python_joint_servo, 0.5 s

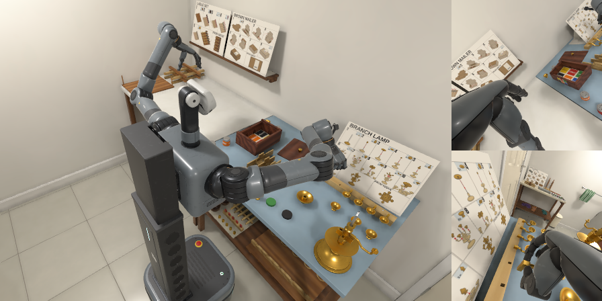R joints 90 50 -94 78 74 -97 151, 696 -278 138, 24 -1 -97, -18 -98 -3, 0, tips 16 36 107, 25 56 109, 6 45 63, -14 43 57. L joints 2 89 53 94 97 -107 -4, 399 548 424, 0 0 -100, -98 20 0, 96, tips 17 13 122, 29 -106 123, 6 -107 125, -18 -107 121. Torso joints 562. Base. Camera -330 -624 966, 51 58 -63, 78 -63 5
right.servo_j([1.577, 0.872, -1.642, 1.368, 1.286, -1.696, 2.638])
right.gripper.move(0.000)
right.move_thumb(0.016, 0.036, 0.107)
right.move_index(0.025, 0.056, 0.109)
right.move_middle(0.006, 0.045, 0.063)
right.move_ring(-0.014, 0.043, 0.057)
left.servo_j([0.034, 1.546, 0.919, 1.635, 1.691, -1.874, -0.067])
left.gripper.move(0.096)
left.move_thumb(0.017, 0.013, 0.122)
left.move_index(0.029, -0.106, 0.123)
left.move_middle(0.006, -0.107, 0.125)
left.move_ring(-0.018, -0.107, 0.121)
torso.move(0.562)
base.move(0.000, 0.000, 0.000)

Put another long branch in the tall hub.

right.servo_j([1.629, 1.006, -1.616, 1.506, 1.310, -1.755, 2.604])
right.move_thumb(0.020, 0.053, 0.097)
right.move_index(0.024, 0.038, 0.096)
right.move_ring(-0.013, 0.043, 0.056)
left.servo_j([0.034, 1.544, 0.920, 1.636, 1.690, -1.874, -0.068])
